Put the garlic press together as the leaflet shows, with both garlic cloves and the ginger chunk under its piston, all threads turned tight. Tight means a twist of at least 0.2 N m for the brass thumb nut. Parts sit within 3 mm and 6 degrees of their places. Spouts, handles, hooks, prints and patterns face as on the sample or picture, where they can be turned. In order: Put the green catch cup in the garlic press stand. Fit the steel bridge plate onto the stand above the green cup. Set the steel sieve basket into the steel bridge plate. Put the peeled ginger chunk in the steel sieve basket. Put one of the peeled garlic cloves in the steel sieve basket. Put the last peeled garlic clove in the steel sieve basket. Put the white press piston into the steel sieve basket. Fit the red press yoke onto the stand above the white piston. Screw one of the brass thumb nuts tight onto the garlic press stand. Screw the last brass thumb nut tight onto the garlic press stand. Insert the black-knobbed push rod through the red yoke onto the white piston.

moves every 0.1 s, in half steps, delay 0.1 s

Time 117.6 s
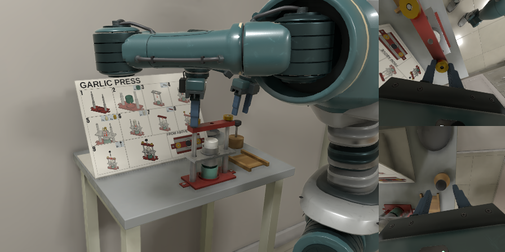C518 R549586546487599505573506568052e628515550 L506572471500600501481501402029e469517406

L502502499498606501500
L502502499498606501500
L502502499498606501500
L502502499498606501500
L502502499498604501500
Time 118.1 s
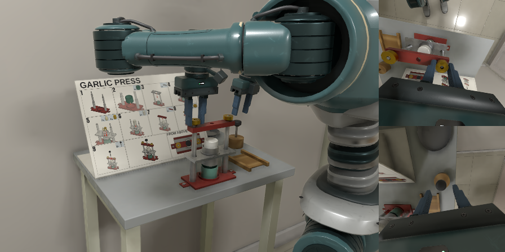C518 R549586546487599505573506568052e628515550 L507572471501600501409501458029e469516406

L501502497498604501500
L501502497498598501500
L501502497498564501500
hold
hold
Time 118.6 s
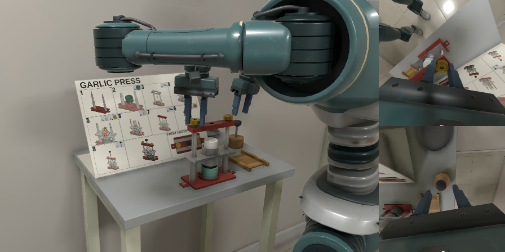C518 R549586547487599504573506568052e628515550 L507572471501600500405501530029e469515406

L501502497501500502500
hold
hold
L500500500500500500500
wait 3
L500500500500500500510
hold
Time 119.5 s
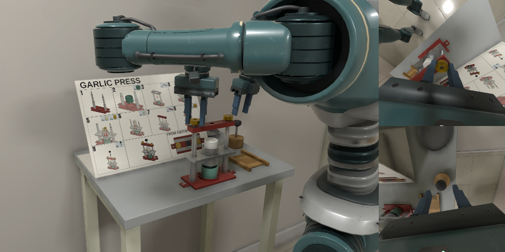C518 R549586546487599504573506568052e628515550 L507572471501600501405501532030e469515406

hold
hold
L500500500500496500500
L499500498501462502500
L499502498499418503500
L500502500500392500500
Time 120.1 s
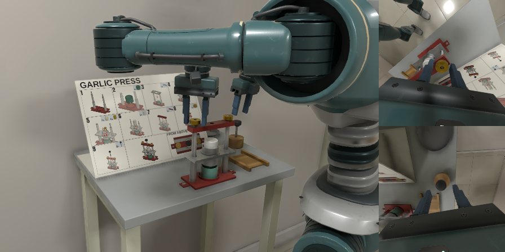C518 R549586546487599505573506568052e628515550 L507572471501600501404500529039e469515406

L501502502500388500500
L500500500500386500500
L500500500500386500500
L499500498500386500500
L500500500500386500500
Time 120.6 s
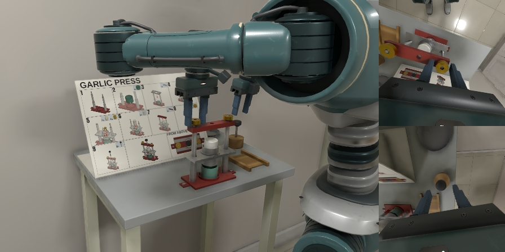C518 R549586546487599504573506568052e628515550 L507572471500600500428500430039e469517406

L500500500502386499500
L500500500502386499500
L500500500500386500500
L500500500500386500500
L500500500500386500500e500500500
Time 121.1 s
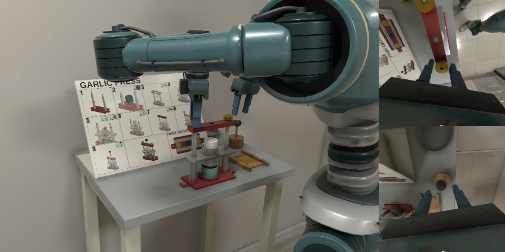C518 R549586546487599505573506568052e628515550 L507572471501600501512500401039e469519405

L500500500500386500500
L500500500500386500500
L502500499500386500500
L500500500501386502500
L500500500500386500500
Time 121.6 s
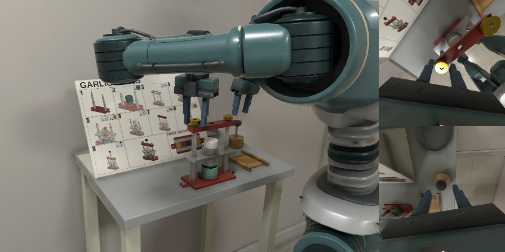C518 R549586546487599504573506568052e628515550 L507572471501600500595500469039e469520405

L500500500500386500500
L500502500500386500500
L500502500500386500500
L500500500500386500500
L500500500500386500500
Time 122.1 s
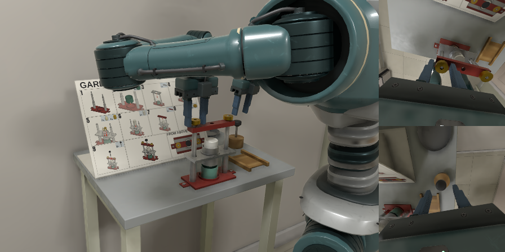C518 R549586546487599505573506568052e628515550 L507572471500600500575499566039e470523405

L500500500500386500500
L500500500500386500500
L500500500500386500500
L500500500500386500500
L500500500500390500500
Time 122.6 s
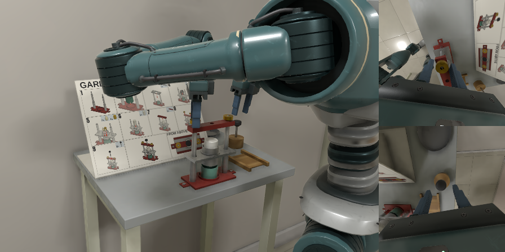C518 R549586546487599505573506568052e628515550 L507572471500600500493500600039e470526405

L502500499500424500500
L502500499500466500500
L500500500
hold
L500500500498502501461
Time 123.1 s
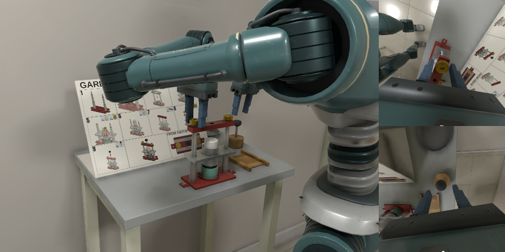C518 R549586546487599504573506568052e628515550 L507572471500600501433500575039e471528405

hold
hold
hold
L499500498500502500500
L499500498500536500500
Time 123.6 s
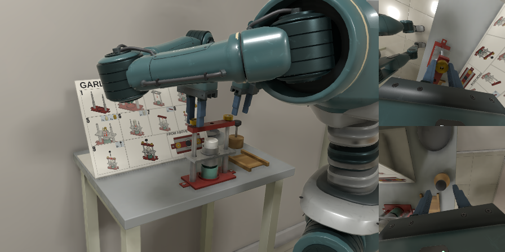C518 R549586547487599504573506568052e628515550 L507572471500600500434500575028e471528406

L499500498500580500500
L499500498500608500500e495482498
L499500498500614500500
L500500500500614500500
L500500500500614500500
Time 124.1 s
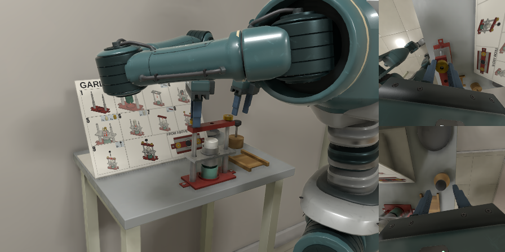C518 R549586547487599504573506568052e628515550 L507572471500600500496500600028e470525406

L500500500500614500500
L500500500500614500500
L500500500498614501500
L500500500498614501500
L500500500498614501500
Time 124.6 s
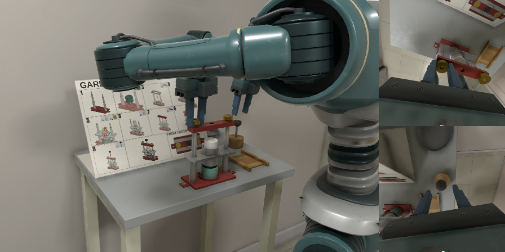C518 R549586546487599505573506568052e628515550 L507572471500600501584500555028e470523405

L500500500498614501500
L500500500498614501500
L501500502498614501500
L503500501498614501500
L503500501500614500500
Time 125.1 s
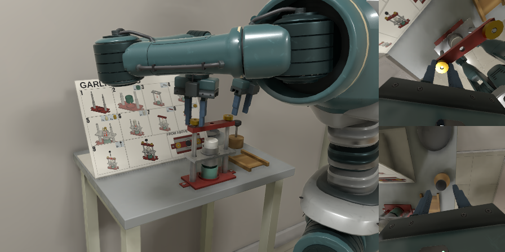C518 R549586546487599505573506568052e628515550 L507572471500600500590500457028e469521405

L503500501500614500500
L503500501500614500500
L503500501500614500500
L502500499498614501500
L502500499498616501500
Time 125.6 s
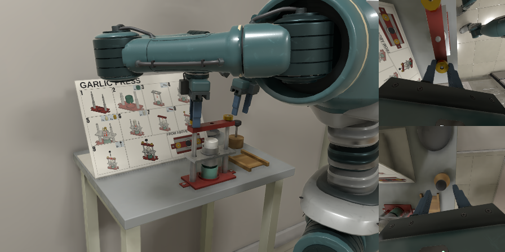C518 R549586546487599505573506568052e628515550 L506573471500600501520501402028e469519405

L502500499498616501500
L502500499498614501500
L502500499498614501500
L502500499498614501500
L502500499498614501500e498486501
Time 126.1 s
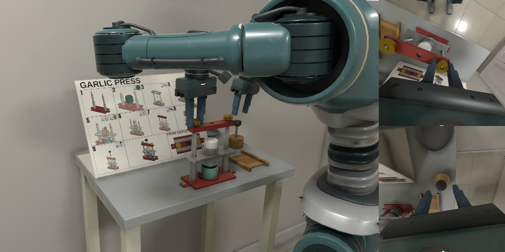C518 R549586547487599504573506568052e628515550 L507573471500600501420501440028e469517405

L501500497498614501500
L501500497500612500500
L501500497500576500500
L501500497499534503500
hold
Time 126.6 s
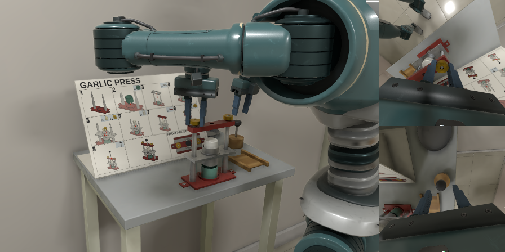C518 R549586547487599504573506568052e628516550 L507573471501600500404501529028e469515406

hold
L501500497500498500511
hold
hold
L498500501
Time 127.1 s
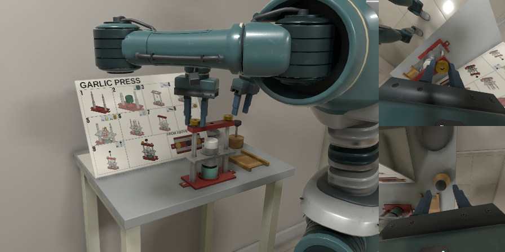C518 R549586547487599504573506568052e628516550 L507573471501600500405501532032e469515406

L498500501501496502500
L500500500501462502500
L500500500500420500500
L500500500500394500500
L500500500500386500500
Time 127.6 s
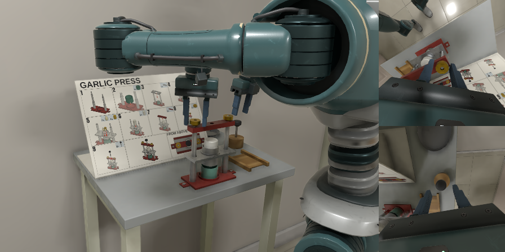C518 R549586546487599505573506568052e628516550 L507573471500600500400500505039e469516406

L501500502500386500500
L501500502500386500500
L500500500500386500500
L500500500500386500500
L500500500502386499500
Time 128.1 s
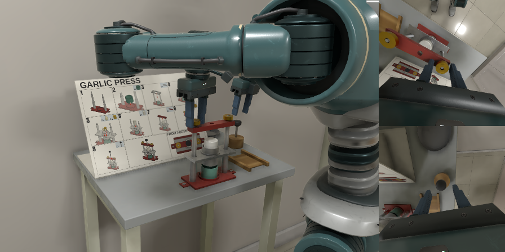C518 R549586546487599504573506568052e628516550 L507573471500600500436500423039e469517406

L500500500503386501500
L499500498500386500500
L500500500500386500500
L500500500500386500500
L500500500500386500500e499498498
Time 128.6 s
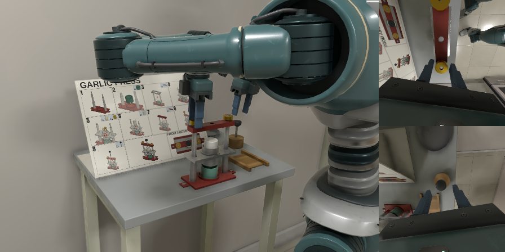C518 R549586546487599504573506568052e628516550 L507573471500600500542500409039e469519406

L500500500500386500500
L500500500500386500500
L500502500500386500500
L500500500501386502500
L500500500501386502500
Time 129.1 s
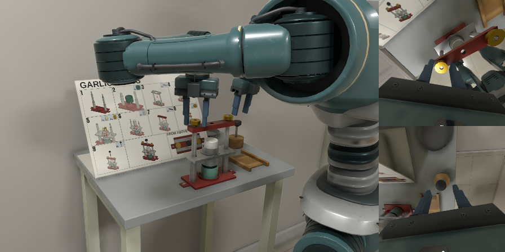C518 R549586547487599505573506568052e628515550 L507573471500600500599500489039e469521405

L500500500500386500500
L500500500500386500500
L500500500500386500500
L500500500500386500500
L500500500500386500500
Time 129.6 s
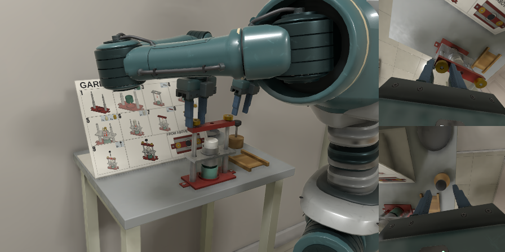C518 R549586546487599504573506568052e628515550 L507573471500600500561500580039e470523406

L500500500501386502500
L500500500501386502500
L500500500500386500500
L500500500500390500500
L500500500500424500500
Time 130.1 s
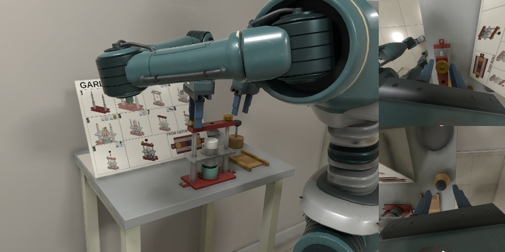C518 R549586546487599504573506568052e628515550 L507573471500600500463500593039e470527406

L500500500500466500500
hold
hold
L500500500500502500461
hold
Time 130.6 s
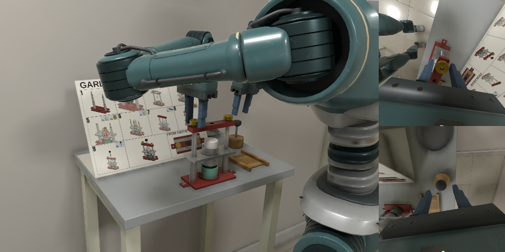C518 R549586546487599505573506568052e628515550 L507573471500600500434500575039e471528406

hold
hold
L502500499500502500500
L502500499500536500500
L502500499500580500500
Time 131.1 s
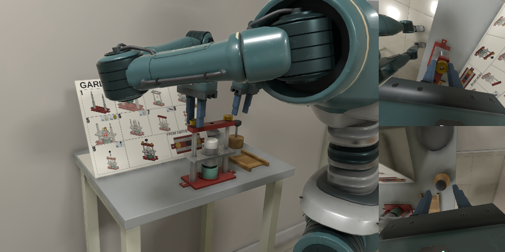C518 R549586547487599504573506568052e628515550 L507573471500600500436500577028e471528406

L502500499500608500500
L502500499500614500500
L502500499499614498500
L502500499499614498500
L502500499500614500500
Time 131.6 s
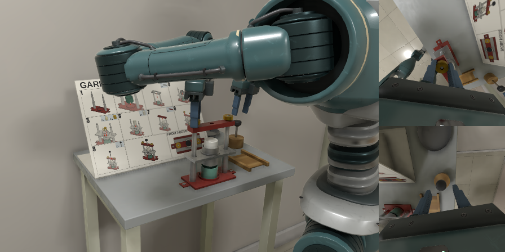C518 R549586547487599504573506568052e628515550 L507573471500600501526499597028e470525405

L502500499500614500500
L502500499498614501500
L502500499498616501500
L502500499498614501500
L502500499498614501500
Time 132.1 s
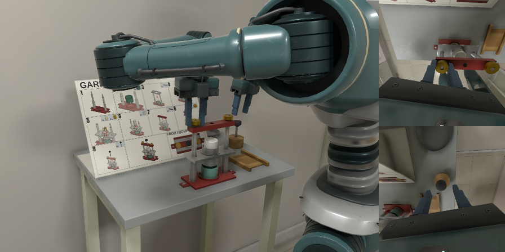C518 R549586546487599504573506568052e628515550 L507573471500600501596500527028e470523405

L502500499498614501500
L502500499498614501500
L502500499498614501500
L502500499498614501500
L502500499498614501500
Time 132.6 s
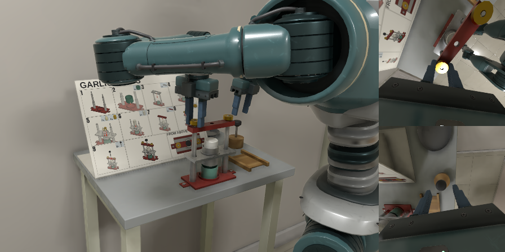C518 R549586546487599504573506568052e628515550 L507573471501600501573500432028e469520405

L502500499500614500500e498482501
L502500499500614500500
L502500499500614500500
L502500499500614500500
L502500499500614500500
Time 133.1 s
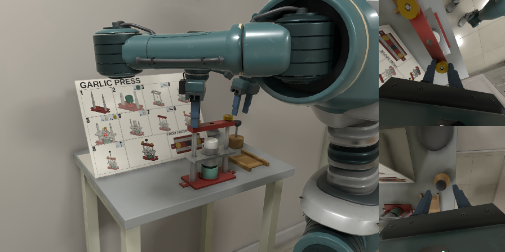C518 R549586547487599504573506568052e628515550 L507573471501600500479500402028e469517405

L502500499500614500500
L502500499500614500500
L502500499500616500500
L502500499500616500500
L502500499500614500500
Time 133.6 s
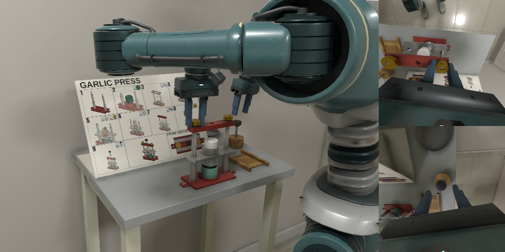C518 R549586547487599504573506568052e628515550 L507573471500600500409500458028e469516406

L502500499500610500500
L502500499500576500500
L502500499500534500500
hold
hold
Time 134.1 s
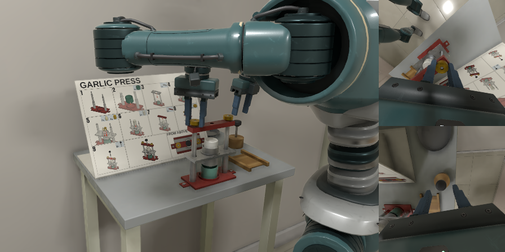C518 R549586547487599504573506568052e628515550 L507573471500600500405500532028e469515406

L502500499500500500511
hold
hold
hold
L498500501500496500500
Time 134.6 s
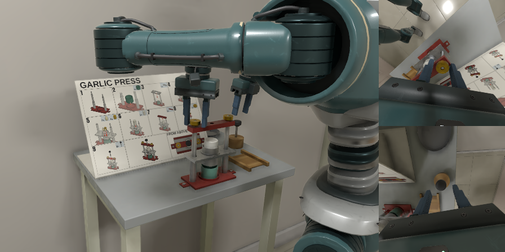C518 R549586546487599505573506568052e628515550 L507573471500600500405500532039e469515406

L498500501500462500500
L500500500500418500500
L500500500501392502500
L500500500501388502500
L500500500500386500500
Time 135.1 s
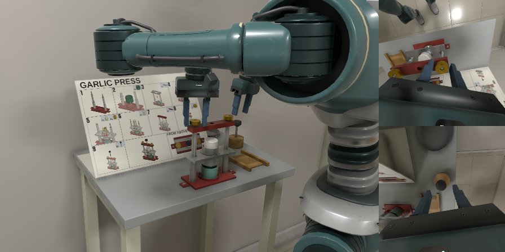C518 R549586546487599505573506568052e628515550 L507573471500600500403500475039e469516406

L500500500502386499500
L500500500500386500500e500500500
L500500500500386500500
L500500500500386500500
L500500500500386500500
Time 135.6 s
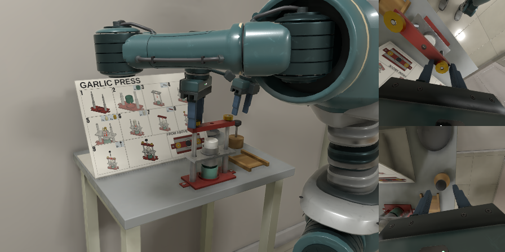C518 R549586546487599505573506568052e628515550 L507573471500600500462500408039e469517406

L500500500502386499500
L500500500502386499500
L500500500500386500500
L500500500500386500500
L500500500500386500500
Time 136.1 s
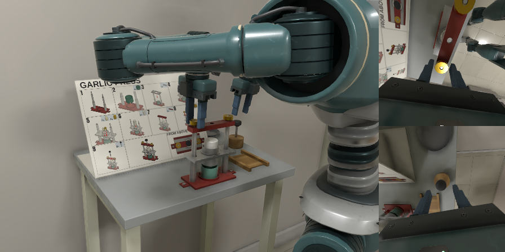C518 R549586546487599505573506568052e628515550 L507573471500600500560500420039e469519405

L500500500500386500500
L500500500500386500500
L500500500500386500500
L500500500501386502500
L500500500501386502500e500502500
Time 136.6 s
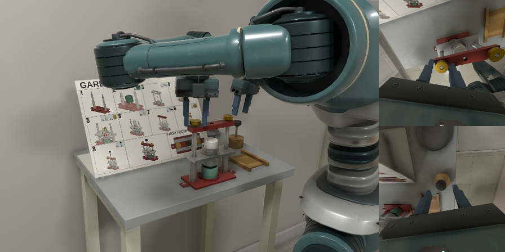C518 R549586546487599504573506568052e628515550 L507573471501600500600499510039e469522405

L500500500500386500500
L500500500500386500500
L500500500500386500500
L502500499500386500500
L500500500500386500500
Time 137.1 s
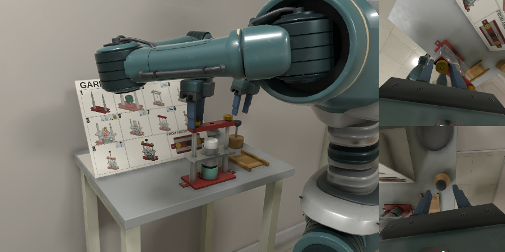C518 R549586546487599504573506568052e628515550 L507573471500600500543500590039e470524405

L500500500500386500500
L500500500500386500500
L500500500500390500500
L500500500500424500500
L500500500500466500500
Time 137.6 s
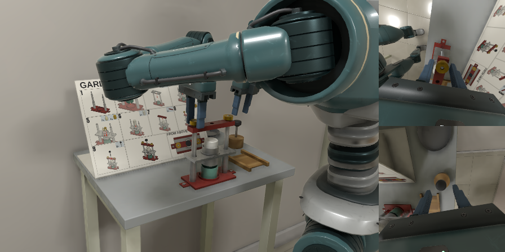C518 R549586546487599505573506568052e628515550 L507573471500600500439500579039e471527405

hold
hold
L500500500500502500461
hold
hold
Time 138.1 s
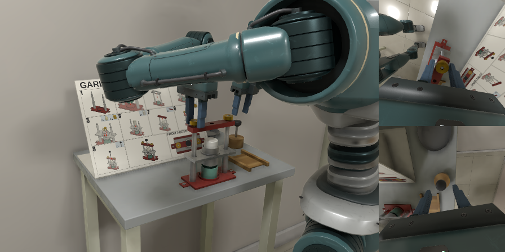C518 R549586547487599505573506568052e628515550 L507573471500600500434500575031e471528405

hold
L502500499500502500500
L502500499500536500500
L502500499500580500500
L502500499500608500500
L502500499500614500500
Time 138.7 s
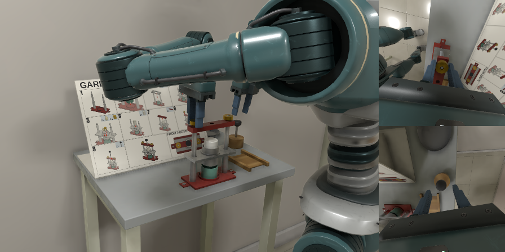C518 R549586547487599504573506568052e628515550 L507573471500600500448500585029e470527405

L502500499500614500500
L502500499500614500500
L502500499498614501500
L502500499498614501500
L502500499498614501500
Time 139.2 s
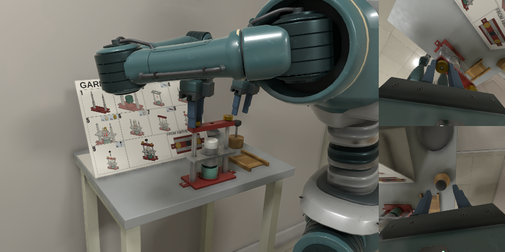C518 R549586546487599505573506568052e628515550 L507573471500600501554499584029e470524405

L502500499498614501500
L502500499498614501500
L502500499498616501500
L502500499498616501500
L502500499498614501500e499484504
